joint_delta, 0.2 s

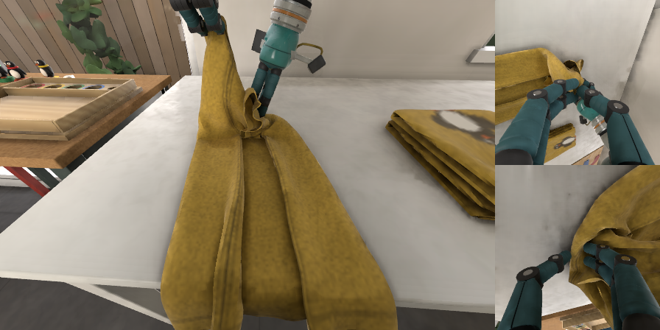R joints 97 38 -78 77 -84 68 71, 538 1 22, -6 28 -96, -97 21 13, 18, tips 0 -18 146, 12 17 147, -12 17 147. L joints 100 56 -63 125 -110 88 87, 476 69 176, 42 -11 -90, 90 -4 43, 0, tips 0 7 146, 12 -6 146, -12 -6 146. Torso joints 425. Base. Head 3 42. Camera 185 4 184, 74 4 -67, 5 -100 0

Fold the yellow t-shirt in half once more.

R500500499500499499501490t500505500i500493499m500494499 L500500500500500500500500t500475485i500519491m500520490 B500500500
